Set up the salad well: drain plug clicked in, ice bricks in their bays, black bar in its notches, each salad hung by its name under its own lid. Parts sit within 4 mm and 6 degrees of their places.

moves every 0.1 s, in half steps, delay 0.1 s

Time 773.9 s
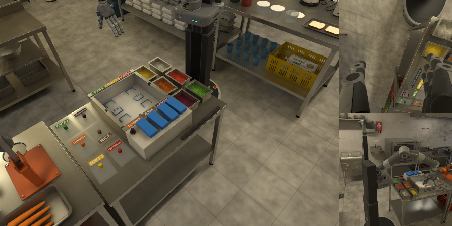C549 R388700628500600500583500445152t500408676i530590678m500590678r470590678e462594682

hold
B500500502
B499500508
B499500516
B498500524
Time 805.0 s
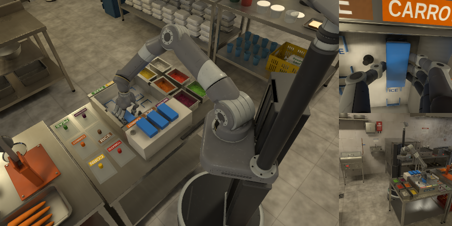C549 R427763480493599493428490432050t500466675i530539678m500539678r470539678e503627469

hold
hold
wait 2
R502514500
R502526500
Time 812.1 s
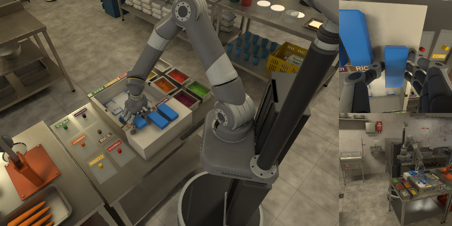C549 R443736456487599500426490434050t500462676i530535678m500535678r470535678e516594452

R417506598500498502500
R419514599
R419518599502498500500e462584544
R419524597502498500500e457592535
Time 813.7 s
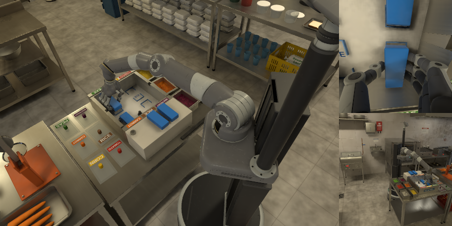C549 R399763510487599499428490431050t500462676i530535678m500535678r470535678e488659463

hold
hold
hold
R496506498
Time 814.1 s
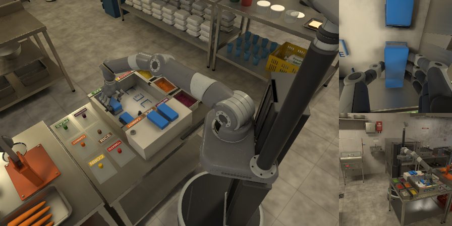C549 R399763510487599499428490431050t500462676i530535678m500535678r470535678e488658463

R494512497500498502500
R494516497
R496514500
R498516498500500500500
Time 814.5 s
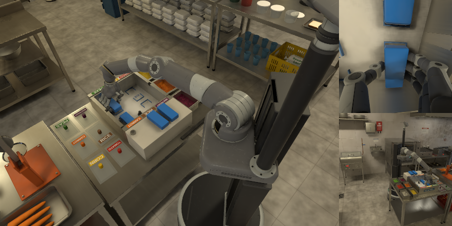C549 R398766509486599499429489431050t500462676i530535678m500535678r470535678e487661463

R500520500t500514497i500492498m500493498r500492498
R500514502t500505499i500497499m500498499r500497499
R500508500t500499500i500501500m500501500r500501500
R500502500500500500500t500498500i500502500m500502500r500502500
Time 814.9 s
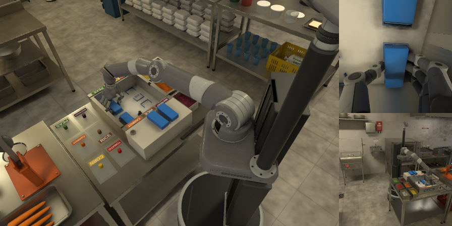C549 R398770509486599499429489431052t500461676i530536678m500536678r470536678e486666462

Rt500497500i500503500m500503500r500503500
Rt500496500i500504500m500504500r500504500
Rt500495500i500505500m500504500r500505500
Rt500496500r500503500
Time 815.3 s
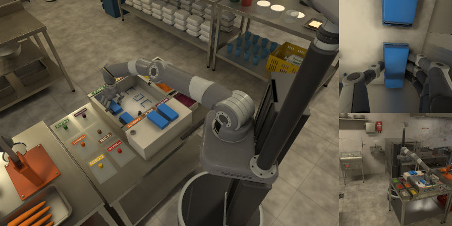C549 R398770509486599499429489431058t500458676i530539678m500539678r470539678e486666461

Rt500498500i500502500
R500498500
R500482500
R502462498
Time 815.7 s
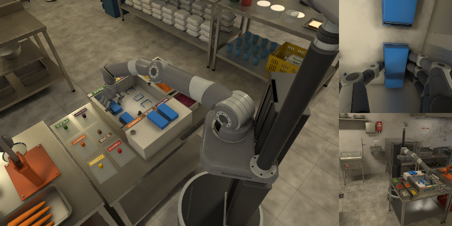C549 R398769509486599499429489431062t500456676i530541678m500541678r470541678e486666461

R511438495t500501500
R523424491498500500500
R542426483496500498500
R561438477e553402529
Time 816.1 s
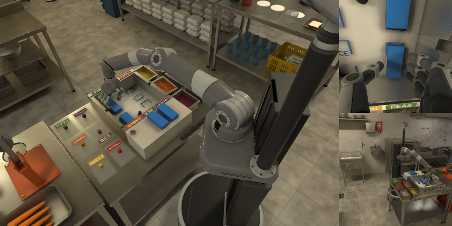C549 R401755508486599499429489431061t500456676i530541678m500541678r470541678e490651465

R574444471497502496500e564402524
R589450465495502495500
R602456460493500493500
R610462457491502493500
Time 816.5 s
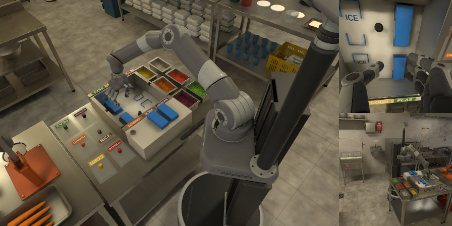C549 R419744501488599497428489432061t500456676i530541678m500541678r470541678e504628470

R613468454491502493500
R615474454493502493500
R615476454493502493500
R617480454491500493500e572444489
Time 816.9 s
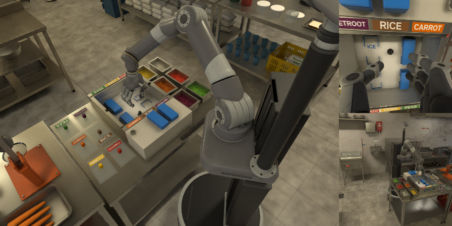C549 R447736490493599492426489433061t500457676i530541678m500541678r470541678e524605468

R617482454491500493500e572450487
R614484456493502493500e569450480
R610488455495502493500
R600492460495500495500
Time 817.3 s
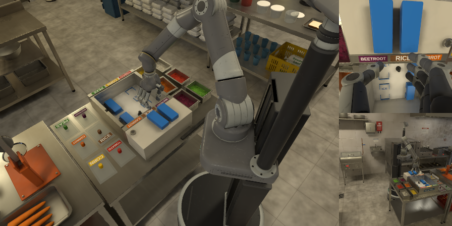C549 R469733481496599489425489434061t500457676i530541678m500541678r470541678e536596464

R581494468
R555496479
R534498486498500498500
R517498492
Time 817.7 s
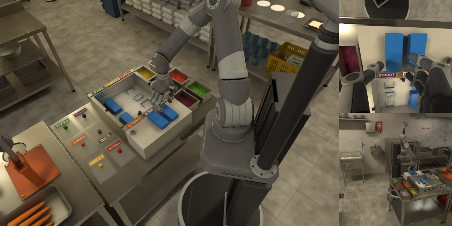C549 R485732474497599487425489434061t500457676i530541678m500541678r470541678e546589459

R508500497
R504500499
hold
hold
R498516498500498500500
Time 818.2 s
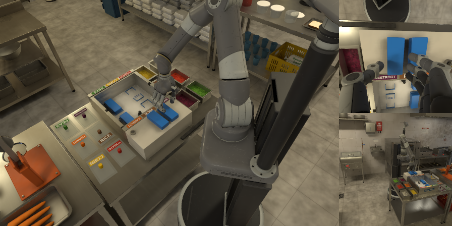C549 R487732474498599487425490435061t500457676i530541678m500541678r470541678e547588458

R498530498500496500500
R498534498
R498530500
R500526498
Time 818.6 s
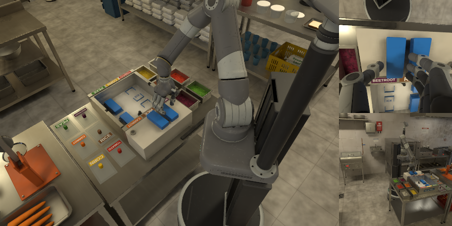C549 R487737473498599486426489433061t500457676i530541678m500541678r470541678e545590461

R502522500
R505514505
R507504507
R503504504
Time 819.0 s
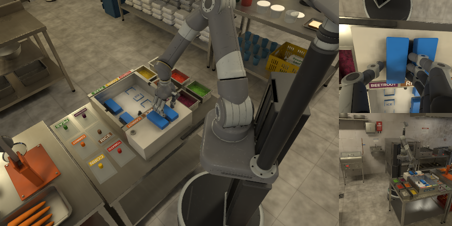C549 R487742474498599486426489433062t500457676i530541678m500541678r470541678e543593463

R500508500t500504500i500496500m500496500r500496500
Rt500505500i500495500m500495500r500495500
R498502500i500495500r500495500
Rt500505500i500495500m500495500r500495500
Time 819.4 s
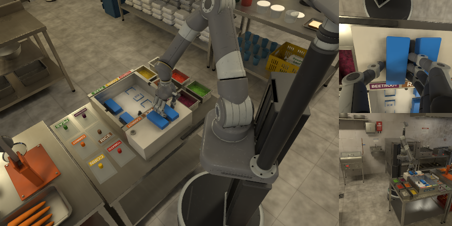C549 R488743474498599487426489433057t500459676i530539678m500539678r470539678e543594464

Rt500505500i500495500m500495500r500495500
Rt500501500i500499500m500499500r500499500
Rt500507498i500497499m500497499r500497499
Rt500513497i500494499m500494499r500494499
R500498500t500519495i500491498m500491498r500491498
R500486500i500491498
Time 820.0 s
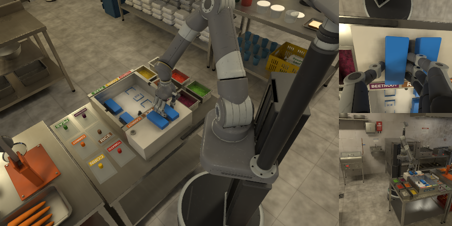C549 R488743474498599487426490433051t500462676i530537678m500536678r470536678e543594464

R495474505i500490498m500490498r500490498
R479470522
R458474543
R439484567
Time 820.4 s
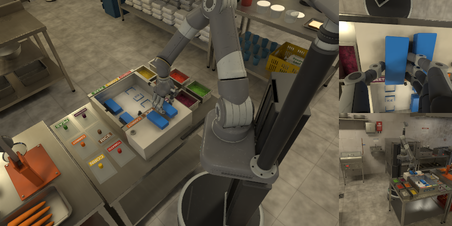C549 R484738477498599487426490433050t500463676i530536678m500536678r470535678e544592463

R425492581500504500500e471548537
R425498581500532500500
R433502572500560500500
R444504562500576500500
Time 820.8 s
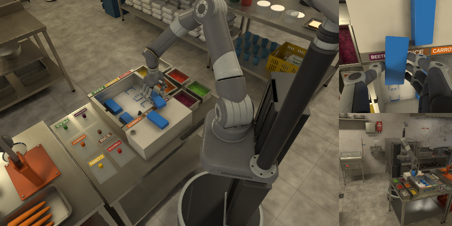C549 R467737496496599487413490452050t500463676i530536678m500536678r470535678e536603470

R453506553502584500500
R460506545502588500500
R463506542502588500500
R463506540502586500500
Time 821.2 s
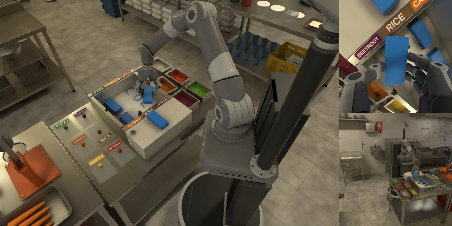C549 R458738506490599491401490507050t500463676i530536678m500536678r470535678e529606470

R465508538502588502500
R467508536502588502500
R467510534502586500500
R466512534502586500500e446516481
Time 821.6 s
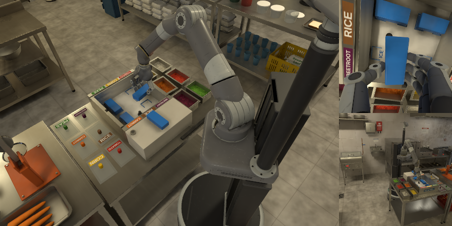C549 R450740515486599499426490567050t500463676i530536678m500536678r470535678e519608467

R466512534502586500500e444522481
R465514536502586500500e438528478
R465516536502586500500e434536478
R463518538502586500500e434546480
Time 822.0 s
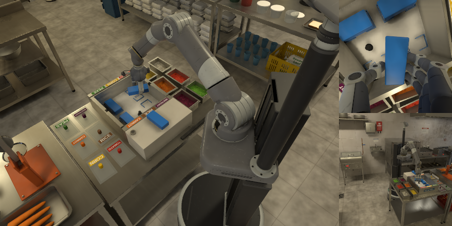C549 R443744523490599508483491598050t500463676i530536678m500536678r470535678e506613463

R463522540502586500500e434558480
R461530541502586500500e437576486
R459538541502582500500e444594493
R463550538502570498500e458608501
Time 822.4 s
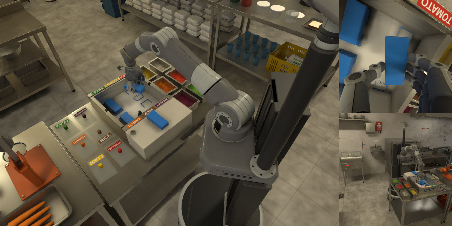C549 R434750532497599512548491587050t500463676i530536678m500536678r470535678e492627459

R470556532502552500500e473608507
R481548520502528500500
R493534509
R500518504
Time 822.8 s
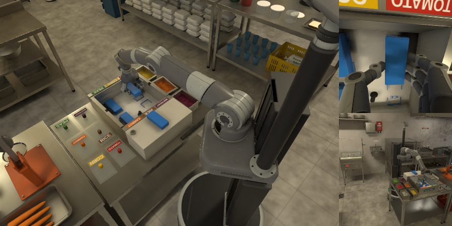C549 R429761537503599512573490567050t500463676i530536678m500536678r470535678e485650460

R502508502
R500502500502498502500
hold
R500498500
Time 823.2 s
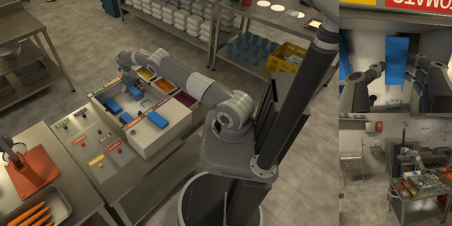C549 R429763538502599513573490568050t500463676i530536678m500536678r470535678e485652460

hold
hold
R503504504
R505510507502498500500
R505516507
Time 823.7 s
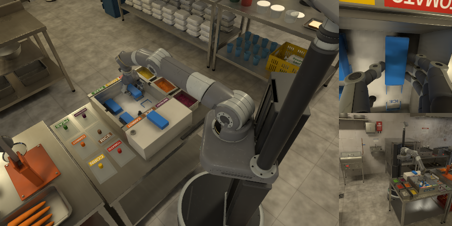C549 R429764538501599513572490568050t500463676i530536678m500536678r470535678e486652461

R503516504
R502516502
R500518500500500500500t500513497i500492499m500493499r500493499
R500514500t500505500i500497500m500498500r500497500
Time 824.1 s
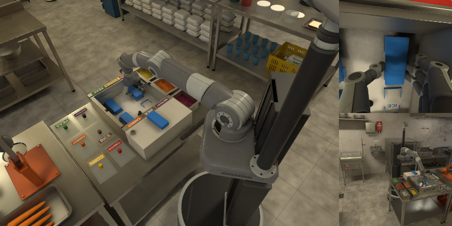C549 R430768539501599514572489569050t500463676i530536678m500536678r470535678e486656461

R500508500t500499500i500501500m500501500r500501500
R500502500t500498500i500502500m500502500r500502500
Rt500497500i500504500m500503500r500503500
Rt500496500i500504500m500504500r500504500
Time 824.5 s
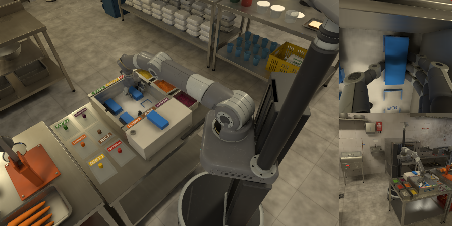C549 R430769539501599514572489569054t500460676i530538678m500538678r470537678e486658462

hold
Rr500503500
hold
R500496500
R500482500
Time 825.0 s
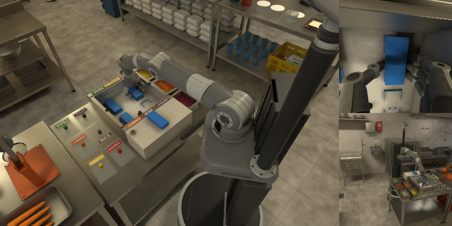C549 R430770539501599514572489569060t500457676i530541678m500541678r470541678e486658462

R500466498t500498500i500502500m500502500r500502500
R503456490
R510454481t500498500
R523454461498500498500
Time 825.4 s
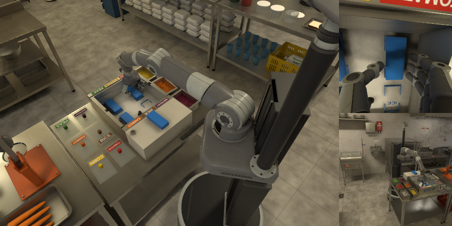C549 R430763538501599514572489569062t500456676i530542678m500542678r470542678e486651461

R534454440
R540454422498500498500
R547454413496500498500
R552454406497500496500
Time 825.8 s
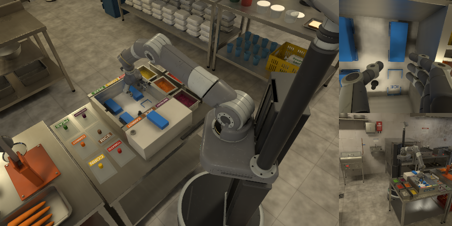C549 R437753526502599514572489569064t500455676i530543678m500542678r470542678e486628453

R555456400497500496500
R556456394495500495500e529410447
R558458394495500495500
R560460395495500495500
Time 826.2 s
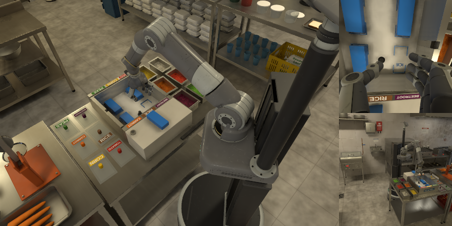C549 R448744504503599512571490569064t500455676i530543678m500542678r470542678e491606441

R558462392495500493500
R558464392495500493500
R558468392
R557474398497500496500
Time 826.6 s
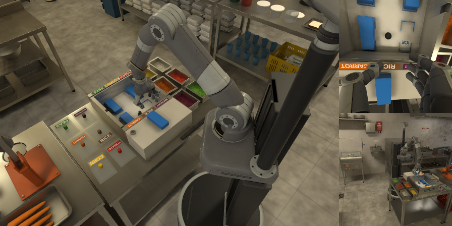C549 R461735481505599509571489570064t500455676i530543678m500542678r470542678e499590427

R550480407
R539490426496500498500
R526500451
R515506474
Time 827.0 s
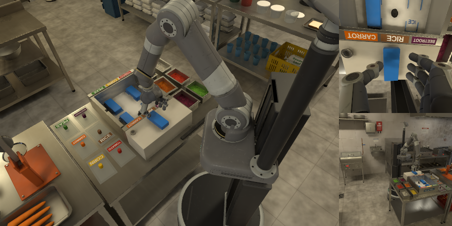C549 R473731459506599508571490570064t500455676i530543678m500542678r470542678e507579415

R505508489
R500506496
hold
hold
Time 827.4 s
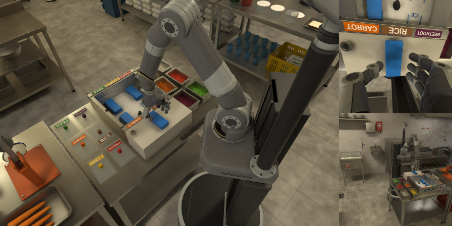C549 R474732457507599507571490570064t500455676i530543678m500542678r470542678e507579415

hold
R498516500
R498530498500498500500
R500538498
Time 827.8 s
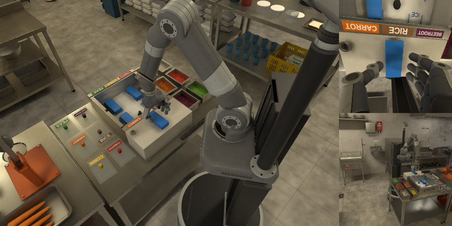C549 R474734457507599507570490570064t500455676i530543678m500542678r470542678e506580415

R500540500
R500536500e479520520
R500528500t500504500i500496500m500496500r500496500
R500514500t500505500i500495500m500495500r500495500
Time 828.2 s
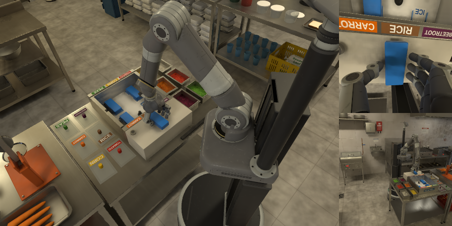C549 R474742457507599507570490571064t500455676i530543678m500542678r470542678e500585419

Rt500505500i500495500m500495500r500495500
Rt500505500i500495500m500495500r500495500
Rt500505500i500495500m500495500r500495500
Rt500505500i500495500m500495500r500494500
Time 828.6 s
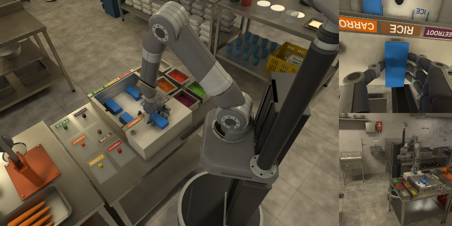C549 R474743457507600507570490571053t500460676i530536678m500536678r470536678e500586420

Rt500501500i500499500m500499500r500499500
Rt500507498i500497499m500497499r500497499
Rt500514496i500494498m500494498r500494498
Rt500519495i500491498m500491498r500490498
R500498502i500491498m500491498
R500486502i500490498m500490498r500490498
R497472508
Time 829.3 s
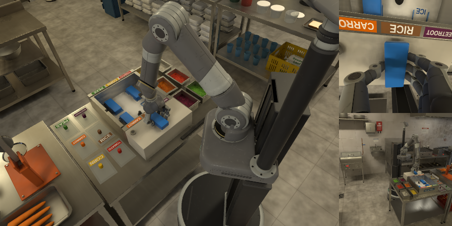C549 R474744457507599507570490571050t500462675i530535678m500535678r470535678e499586420

R484464528
R471464553
R456472581
R447482598500502498500
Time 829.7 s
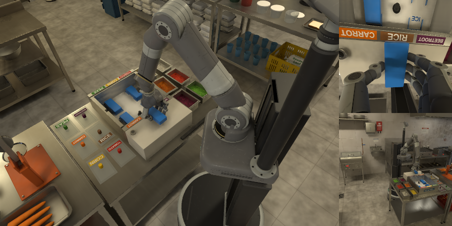C549 R471737463507599507570490571050t500462675i530535678m500535678r470535678e502584420

R446496606
R446508608500502500500
R452524609500502502500
R461540606502502502500e475570571
